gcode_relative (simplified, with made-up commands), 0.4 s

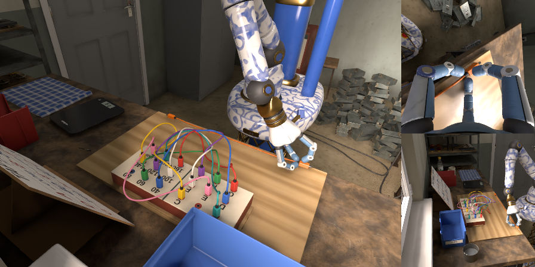R 319 226 19, -9 59 -81, 79 53 30, 17, tips 0 -17 133, 15 8 133, -14 9 132. Base. Camera 968 264 521, -71 -41 -58, -52 85 3

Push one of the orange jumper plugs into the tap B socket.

G91 G1 X0.0 Y0.0 Z0.0 A0.0 B0.0 C0.0 S7.5
M100 (thumb) 0.0 4.6 0.0
M100 (index) -4.9 -2.9 -0.1
M100 (middle) 4.7 -3.1 0.2
